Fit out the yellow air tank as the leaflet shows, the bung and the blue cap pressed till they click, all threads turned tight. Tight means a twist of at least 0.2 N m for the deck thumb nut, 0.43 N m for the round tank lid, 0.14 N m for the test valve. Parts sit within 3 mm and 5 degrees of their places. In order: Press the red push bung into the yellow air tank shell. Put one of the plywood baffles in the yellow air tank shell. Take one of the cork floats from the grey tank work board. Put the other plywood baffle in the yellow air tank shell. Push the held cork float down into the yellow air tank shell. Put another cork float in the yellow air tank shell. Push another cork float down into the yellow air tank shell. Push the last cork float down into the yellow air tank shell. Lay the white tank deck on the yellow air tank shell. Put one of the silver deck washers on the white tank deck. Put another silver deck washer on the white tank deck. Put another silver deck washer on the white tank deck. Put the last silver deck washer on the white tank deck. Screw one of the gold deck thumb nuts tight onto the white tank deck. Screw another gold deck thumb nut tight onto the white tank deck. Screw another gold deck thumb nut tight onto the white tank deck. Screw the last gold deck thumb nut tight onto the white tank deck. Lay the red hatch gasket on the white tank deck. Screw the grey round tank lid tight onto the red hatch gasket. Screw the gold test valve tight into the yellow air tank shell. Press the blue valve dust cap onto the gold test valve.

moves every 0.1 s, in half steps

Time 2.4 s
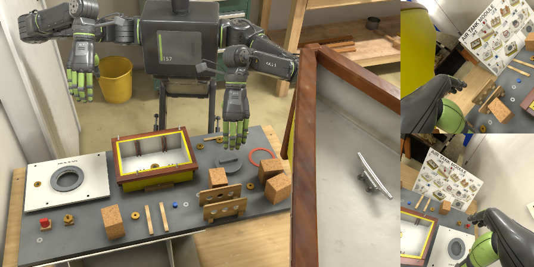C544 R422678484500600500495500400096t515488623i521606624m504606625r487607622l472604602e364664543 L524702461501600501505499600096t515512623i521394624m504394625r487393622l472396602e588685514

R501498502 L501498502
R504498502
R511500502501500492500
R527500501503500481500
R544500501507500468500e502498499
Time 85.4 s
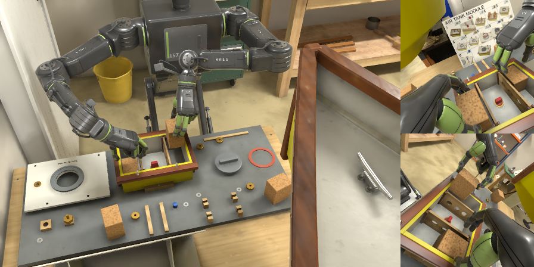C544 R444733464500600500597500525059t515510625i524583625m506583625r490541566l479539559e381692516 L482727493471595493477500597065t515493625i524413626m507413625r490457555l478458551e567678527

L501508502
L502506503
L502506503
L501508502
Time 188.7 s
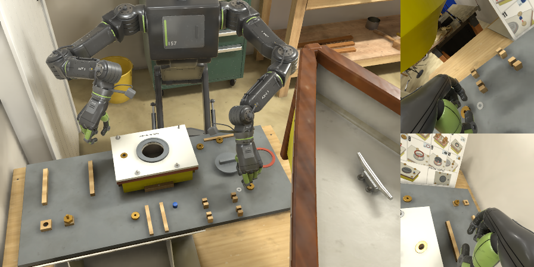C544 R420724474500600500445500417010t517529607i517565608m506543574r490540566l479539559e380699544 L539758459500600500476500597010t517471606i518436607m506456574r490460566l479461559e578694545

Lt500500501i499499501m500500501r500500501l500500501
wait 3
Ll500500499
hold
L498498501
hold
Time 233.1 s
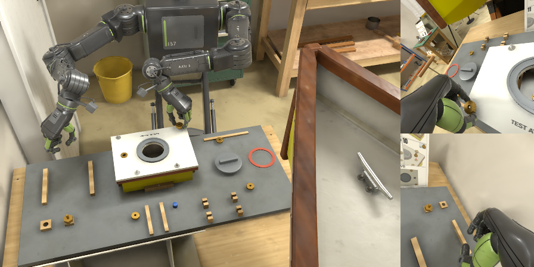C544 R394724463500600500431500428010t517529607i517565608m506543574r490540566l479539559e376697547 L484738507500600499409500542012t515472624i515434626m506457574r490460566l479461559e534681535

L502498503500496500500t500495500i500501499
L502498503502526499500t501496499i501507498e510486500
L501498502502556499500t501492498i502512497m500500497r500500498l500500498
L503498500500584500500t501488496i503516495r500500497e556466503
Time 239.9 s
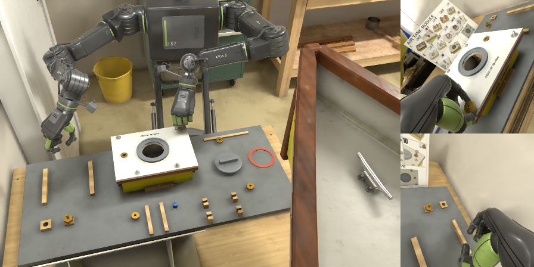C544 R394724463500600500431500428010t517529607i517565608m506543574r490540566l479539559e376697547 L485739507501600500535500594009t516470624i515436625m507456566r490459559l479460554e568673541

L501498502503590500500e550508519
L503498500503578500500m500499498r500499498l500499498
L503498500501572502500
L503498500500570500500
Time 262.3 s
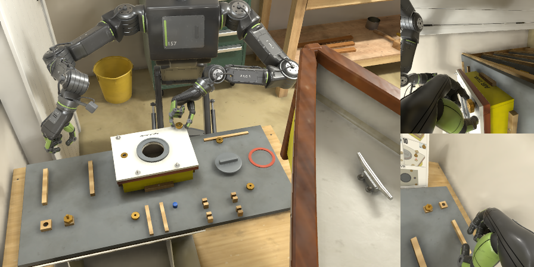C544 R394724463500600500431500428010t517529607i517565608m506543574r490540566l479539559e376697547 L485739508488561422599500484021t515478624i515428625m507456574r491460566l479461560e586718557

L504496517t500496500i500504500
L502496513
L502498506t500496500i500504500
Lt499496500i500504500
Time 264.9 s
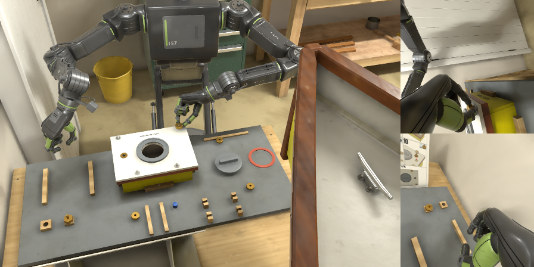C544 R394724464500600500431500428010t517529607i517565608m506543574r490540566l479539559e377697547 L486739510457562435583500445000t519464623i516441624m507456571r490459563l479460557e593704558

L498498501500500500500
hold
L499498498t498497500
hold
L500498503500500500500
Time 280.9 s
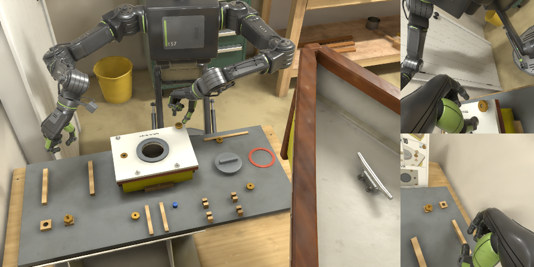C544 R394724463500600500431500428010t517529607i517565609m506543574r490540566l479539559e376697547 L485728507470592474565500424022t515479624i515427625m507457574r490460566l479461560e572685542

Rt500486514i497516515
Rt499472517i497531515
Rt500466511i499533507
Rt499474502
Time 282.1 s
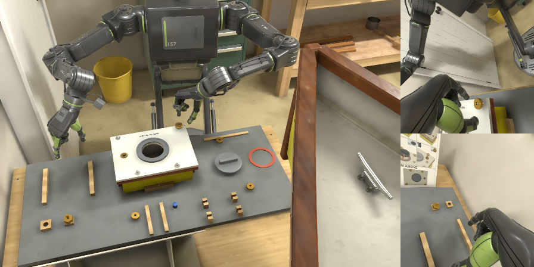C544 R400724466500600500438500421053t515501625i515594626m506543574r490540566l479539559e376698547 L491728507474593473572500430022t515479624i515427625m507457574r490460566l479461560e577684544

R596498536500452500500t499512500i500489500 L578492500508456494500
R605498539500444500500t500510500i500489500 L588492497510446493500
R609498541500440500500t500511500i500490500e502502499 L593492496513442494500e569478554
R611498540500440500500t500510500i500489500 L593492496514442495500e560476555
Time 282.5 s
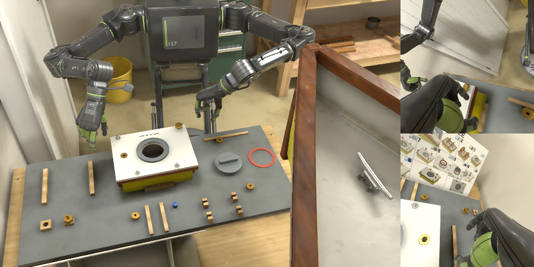C544 R423724474499600500476500403033t515514625i515580626m506543574r490540566l479539559e376700548 L511727506490596474594501465022t515479624i515427625m507457574r490460566l479461560e591680554

R611498540500438500500t500499500i500497500 L594492495514440495500e557484558
R612500542502438499500t501503499i501495499m500500499r500500499l500500499 L597494496513440498500e554490560
R609496541502440499500t500502500i500496500m500500501r499500500l500499500 L594492495514440500500e544486557
R609498541502440499500t500504500m500500501r499500500l500500501 L594492495516440501500e539488556
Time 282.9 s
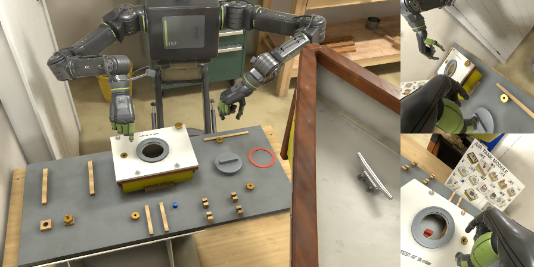C544 R447724483499600500522501402026t515518624i515574625m506543574r490540566l479539559e380701544 L532726505501598483599501510022t515479624i515427625m507457574r490460566l479461560e603676567

R609498541499440498500t500501500i499500500l500500501 L594492495514440502500
R609496541499440498500t500506499i500495499m500500499r500500499l500500499 L596492494512440504500
R609498541500440500500t500500499i500499500m500501500r501500500l501500500 L596494494513442505500
R611498540502438499500t500504500i501495500m500500499r501500499l501500499 L590492496512446506500
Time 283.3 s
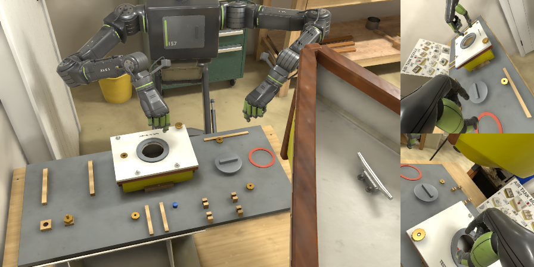C544 R472724491499600500563501422022t515521624i515572625m506544574r490540566l479539559e389703538 L553725504503600494585501552022t515479624i515427625m507457574r490460566l479461560e611676580

R608498539502440499500t500500501i500501500m500500501r500500501l500500501 L578494497509452506500
R606498541499440498500 L564494497508460504500
R606502541499440498500t500499500 L549494497505470504500e508496521
R602518538500440500500 L540494499501482502500
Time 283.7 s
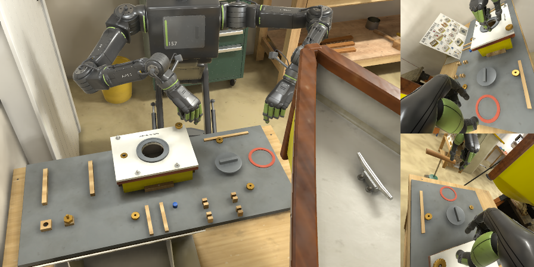C544 R496725499499600500591501459022t515521625i515572625m506543575r490540567l478539560e405704531 L566725503500600500568501573022t515479624i515427625m507457574r490460566l479461560e614677588

R597534537500440500500i500501500 L534496500500492500500
R583558532500440497500 L520498501
R570576527500440497500
R551580521499448498500 L497496502
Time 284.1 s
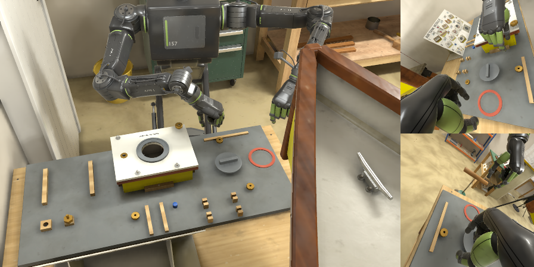C544 R513739506499600501600501502023t515521624i515573625m506543575r490540567l478539560e421710528 L570725503500600500567500575022t515479624i515427625m507457574r490460566l479461560e615678589

R539570517499456498500
R528554512499468498500
R520540511499478498500
R513528508e518508502
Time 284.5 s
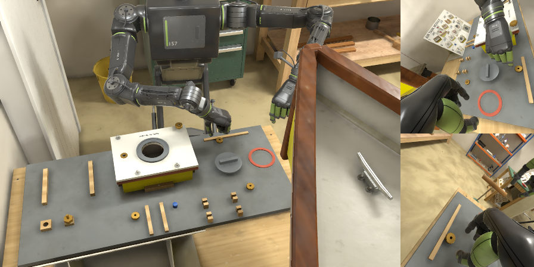C544 R519750508500600500597500524023t515521624i515573625m506543575r490540567l478539560e430716530 L570724503500600500567500574022t515479624i515427625m507457574r490460566l479461560e615678590

R509522506e510502500
R505510504e507502500
R500502503500500500500
hold
hold
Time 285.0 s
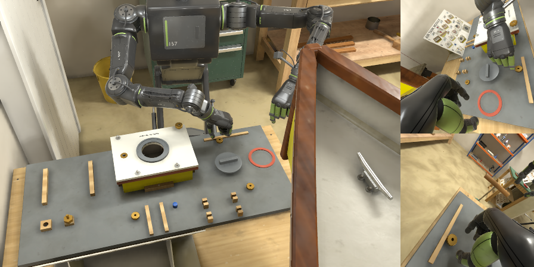C544 R521753509500600500597500524023t515521624i515573625m506543575r490540567l478539560e431716530 L570724503500600500567500574022t515479624i515427625m507457574r490460566l479461560e615678590

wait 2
R496496501 L496498501
R494498499 L493498500
R494498499
hold
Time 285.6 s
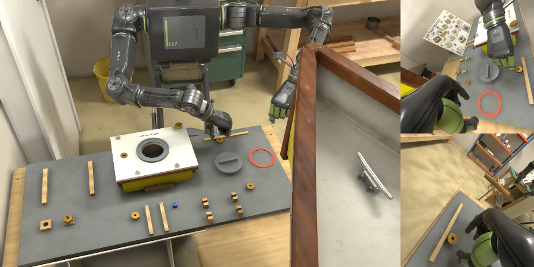C544 R520753508500600500597500524023t515521624i515573625m506543575r490540567l478539560e430716530 L570724503500600500567500574022t515479624i515427625m507457574r490460566l479461560e614678589

hold
R498500504
R501510512
R502522520
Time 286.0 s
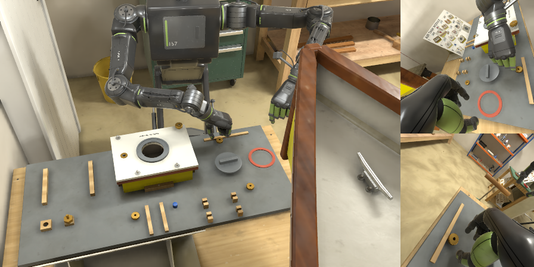C544 R520754510500600500597500524023t515521624i515573625m506543575r490540567l478539560e430717530 L570724503500600500567500574022t515479624i515427625m507457574r490460566l479461560e614678589

R502530523
R500532517499500498500
R500526510
R499520506
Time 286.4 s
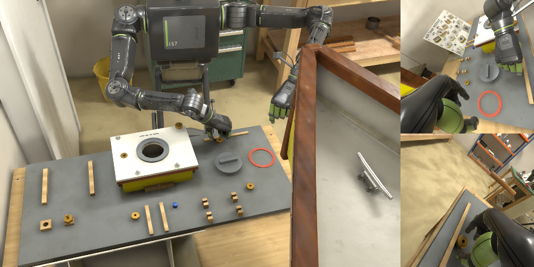C544 R521761512500600500597500524023t515521624i515573625m506543575r490540567l478539560e429721532 L570724503500600500567500574022t515479624i515427625m507457574r490460566l479461560e614678589

R498514501
R498510501
hold
L497496502
R498498501
hold
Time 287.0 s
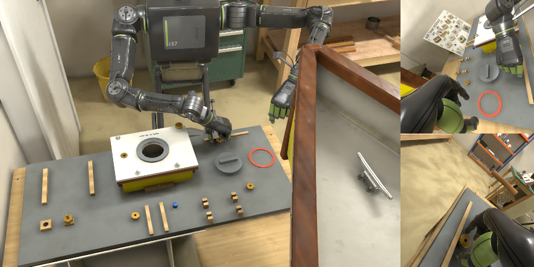C544 R521763512500600500597500524023t515521624i515573625m506543575r490540567l478539560e429723532 L569724503500600500567500574022t515479624i515427625m507457574r490460566l479461560e614678589

hold
R498500501
R498502501
hold
R497502502
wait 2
R498496501
R498492501
hold
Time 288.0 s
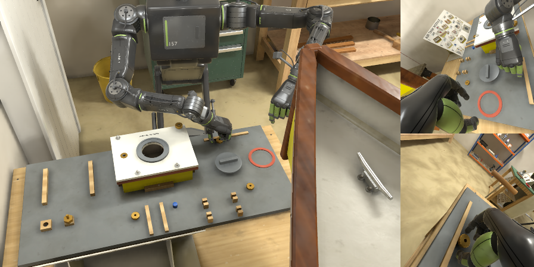C544 R521763512500600500597500524023t515521624i515573625m506543575r490540567l478539560e430722532 L570724503500600500567500574022t515479624i515427625m507457574r490460566l479461560e614678589

hold
Rt500505500i500496500
hold
Ri500496500
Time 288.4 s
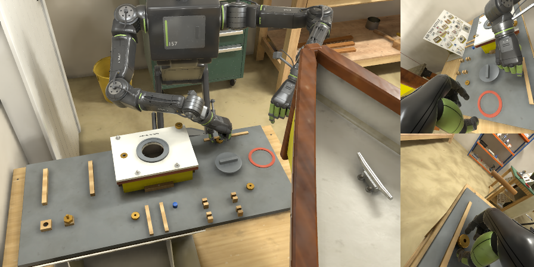C544 R521763512500600500597500524018t515524624i515570625m506543575r490540567l478539560e430722532 L569724503500600500567500574022t515479624i515427625m507457574r490460566l479461560e614678589

Rt500504500i500496500
Rt500504500i500496500
Rt500504500i500496500
Rt500504500i500496500
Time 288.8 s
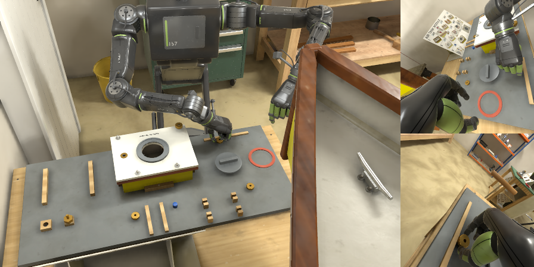C544 R521763512500600500597500524012t515528624i515567625m506543575r490540567l478539560e430722532 L569724503500600500567500574022t515479624i515427625m507457574r490460566l479461560e614678589

Rt500502499i500498499m500500499r500500499l501500499
Rt501508498i501492498m500500497r500500498l501500498
Rt501514496i502486496r500500497l501500497
Rt501516495i502484495m500500497r500500497
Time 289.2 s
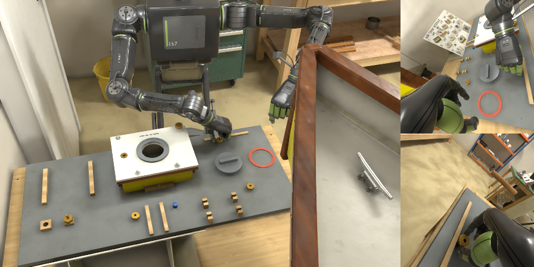C544 R521763512500600500597500524010t515530624i516565625m506544572r490540565l479539558e430722532 L570724503500600500567500574022t515479624i515427625m507457574r490460566l479461560e614678589

Rt501517495i502484495m500500497r500500497l501500497
Rm500500497r500500497
Rt501516495m500500497r500500497l500500498
Rm500500497r500500497l500500498
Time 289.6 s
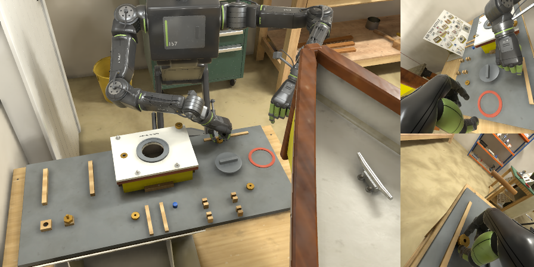C544 R521763512500600500597500524009t515530624i515564625m507544569r490540561l479539555e430722532 L569724503500600500567500574022t515479624i515427625m507457574r490460566l479461560e614678589

R498496501
R496486501m500500497r500501497l500501498
R488472501
R473458497m500500497l500501498
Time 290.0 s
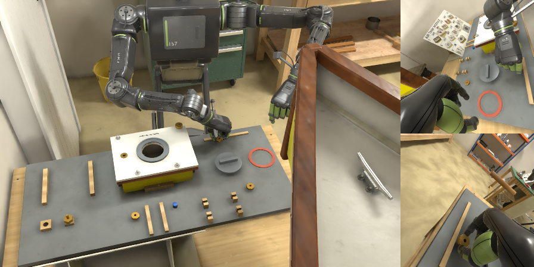C544 R520760512500600500597500524009t515530624i515564625m507544565r490540558l479540553e429721532 L570724503500600500567500574022t515479624i515427625m507457574r490460566l479461560e614678589

R457444491
R438430487m500501498r500501499l500501499
R425420487
R421414484
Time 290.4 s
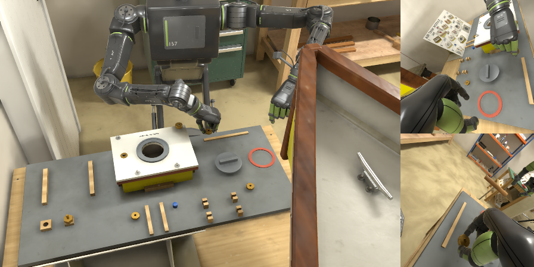C544 R508746509501600499597499524009t515530624i515564625m507545563r490541557l478541551e419716530 L569724503500600500567500574022t515479624i515427625m507457574r490460566l479461560e614678589

R418416484501498502500r499502499l500501500e448452495
R411422481
R403432480
R397456479
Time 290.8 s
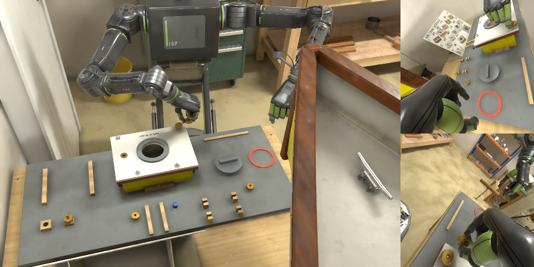C544 R489729505500600500597500524009t515530624i515564625m507545563r490543556l478542551e406707531 L570724503500600500567500574022t515479624i515427625m507457574r490460566l479461560e614677589

R391474476
R385488475
R384498473
R384508473
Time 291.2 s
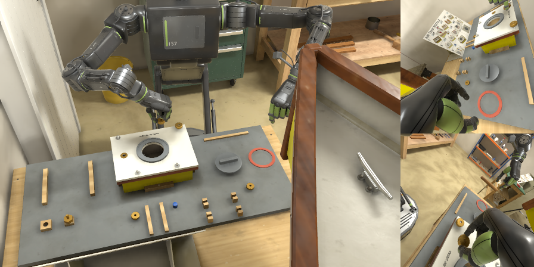C544 R465726499500600500597500524009t515530624i515564625m507545563r490543556l478542551e392706537 L569724503500600500567500574022t515479624i515427625m507457574r490460566l479461560e614678589

R388512476e448492531
R392512478
R400512479
R421510484
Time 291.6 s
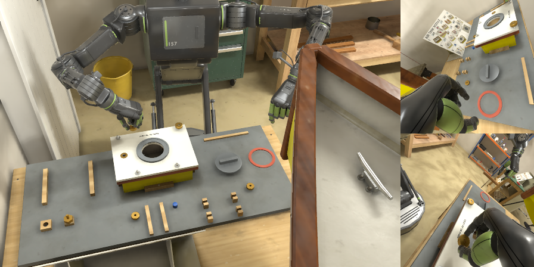C544 R442729494501600500597500524009t515530624i515564625m507545563r490543556l478542551e382705544 L569724503500600500567500574022t515479624i515427625m507457574r490460566l479461560e614678589

R443508488
R461504493
R472502495
R484500499498498501500
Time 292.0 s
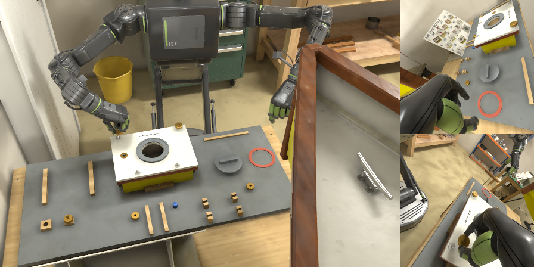C544 R432731492500600500597500524009t515530624i515564625m507545563r490543556l478542551e379705546 L569724503500600500567500574022t515479624i515427625m507457574r490460566l479461560e614678589

hold
hold
hold
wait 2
R501498502
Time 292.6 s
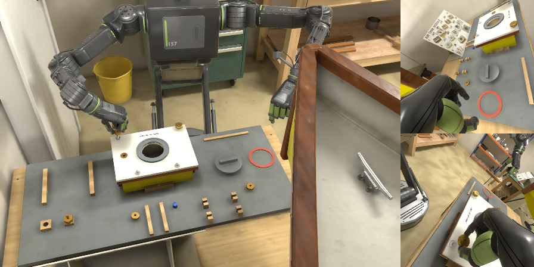C544 R431731491500600500597500525009t515530624i515564625m507545563r490543556l478542551e379704546 L569724503500600500567500574022t515479624i515427625m507457574r490460566l479461560e614678589

hold
R501498502
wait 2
Rt500516495
Re494484502
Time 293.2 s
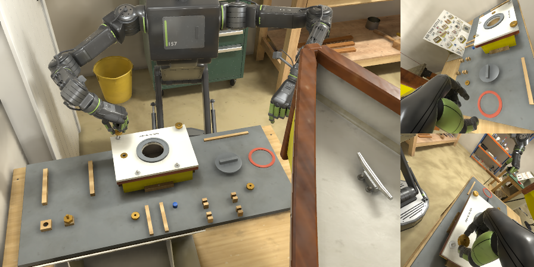C544 R432731491500600500597500525009t515530624i515564625m507545563r490543556l478542551e379705546 L569724503500600500567500574022t515479624i515427625m507457574r490460566l479461560e614678589

Re486466505
Re486462505
Re490464502
Re491466504
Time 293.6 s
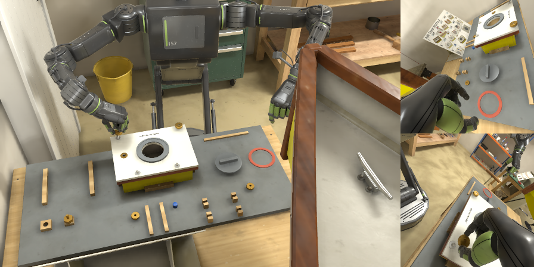C544 R432731491500600499597500525009t514531624i515564625m507545563r490543556l478542551e377697546 L569724503500600500567500574022t515479624i515427625m507457574r490460566l479461560e615677589

Re492464503
Re496466501
Re497468500
hold
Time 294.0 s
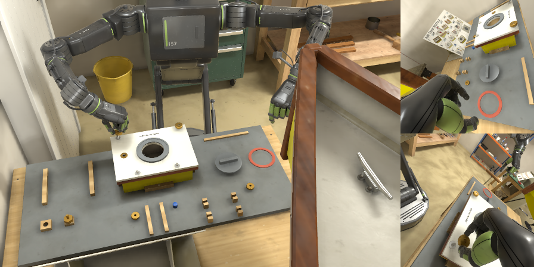C544 R432731491500600500597500525009t514531624i515564625m507545563r490543556l478542551e375690547 L569724503500600500567500574022t515479624i515427625m507457574r490460566l479461560e614678589

hold
hold
R493504507
R488508511502500499500
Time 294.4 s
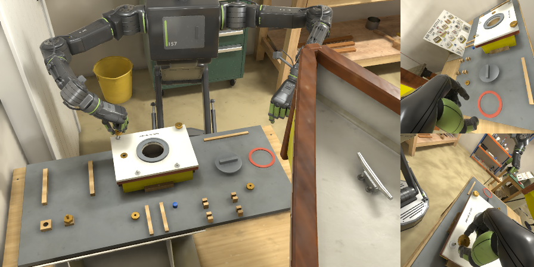C544 R431732492500600500597500525009t514531624i515564625m507545563r490543556l478542551e375689548 L569724503500600500567500574022t515479624i515427625m507457574r490460566l479461560e614678589

R490510507
R495510503
R498508504
R500506503
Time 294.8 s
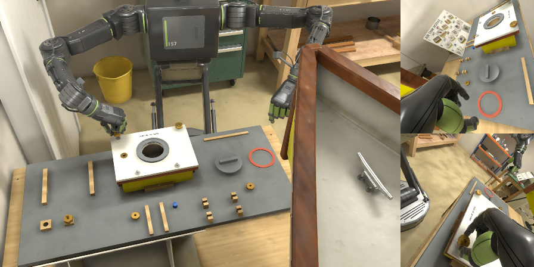C544 R430734493501600500597499525009t514531624i515564625m507545563r490543556l478542551e374690548 L569724503500600500567500574022t515479624i515427625m507457574r490460566l479461560e614678589

R500504503
R500504503
R500506503
R500504500
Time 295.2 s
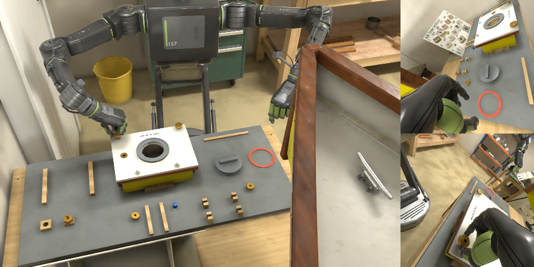C544 R430735493500600500597499525009t514531624i515564625m507545563r490543556l478542551e374691549 L569724503500600500567500574022t515479624i515427625m507457574r490460566l479461560e614678589

hold
hold
R500498503
hold
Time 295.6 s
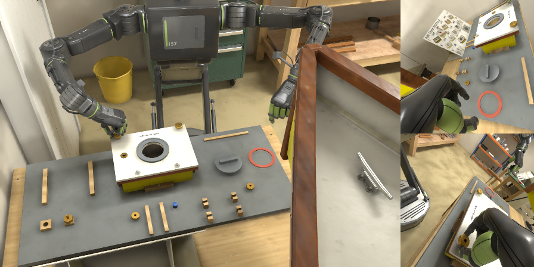C544 R430736493500600500597499525009t514531624i515564625m507545563r490543556l478542551e374691548 L569724503500600500567500574022t515479624i515427625m507457574r490460566l479461560e614678589

Rt502515495
R500502503t502514496i502486496
R500506503500504500500t502513496
R501504502500526500500i502487496
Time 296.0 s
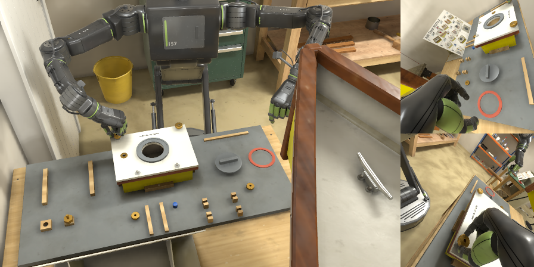C544 R430737493500600501597499524010t516530624i515564625m507545563r490543556l478542551e374692549 L569724503500600500567500574022t515479624i515427625m507457574r490460566l479461560e614678589

R501500502500554500500t500513496
R498500501500578500500t500513497i502488497e456488552
R498500501500594500500t500513497i502489497
R501500502499594498500
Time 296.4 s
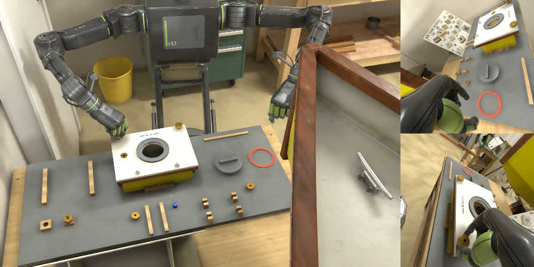C544 R430737493500600501596500471010t515530624i516564625m507545562r490543556l478542551e365689559 L569724503500600500567500574022t515479624i515427625m507457574r490460566l479461560e614678589

R501502502499586498500
R501500502500582500500
R501500502500580500500
R501502502500580500500
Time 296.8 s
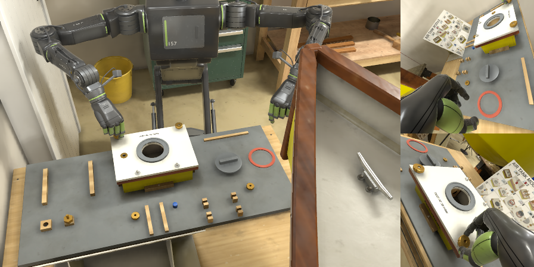C544 R430737493500600500566500425010t513529624i516564625m507545562r490543556l478542551e361688565 L569724503500600500567500574022t515479624i515427625m507457574r490460566l479461560e614678589

R500502500500582500500t504513496i501490497
R500500500500588500500
R500500500500592500500
R502502499501600502500
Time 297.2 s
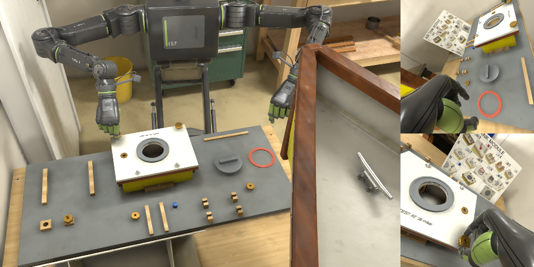C544 R430737493501600500502500400010t514529624i515564625m507545562r490543556l478542551e364688560 L569724503500600500567500574022t515479624i515427625m507457574r490460566l479461560e614678589

R502502499501608502500
R502500499501610502500e574500417
R502500499501610502500e581490420
R502502499503610500500e583470430 Le500502500
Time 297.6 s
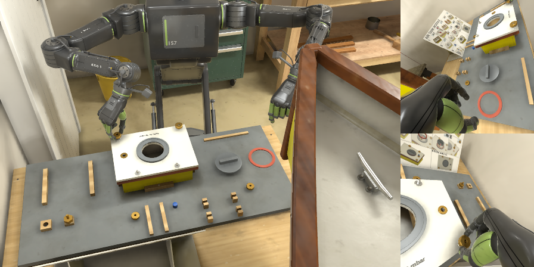C544 R430737493501600499429500429010t513529624i515564625m507545562r490543556l478542551e378688544 L569724503500600500567500574022t515479624i515427625m507457574r490460566l479461560e614677589

R500500500504610502500e581452441
R500500500502610503500e579440452
R498500501502604503500e577438464
R498498501503588500500t505512497e562448477
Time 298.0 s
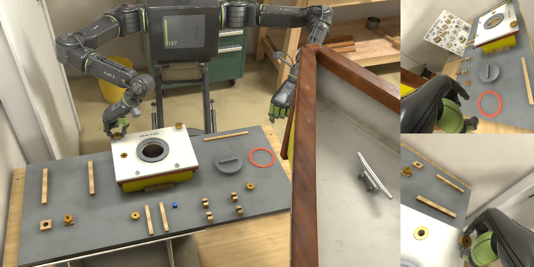C544 R430737492500600499400500502009t514531623i515565625m507545562r490543556l478542551e395676534 L569724503500600500567500574022t515479624i515427625m507457574r490460566l479461560e614677589

R500496503503568500500e546464485
R501496504500536500500 L498494504500500500500
R500498503500512500500
Rt501510498
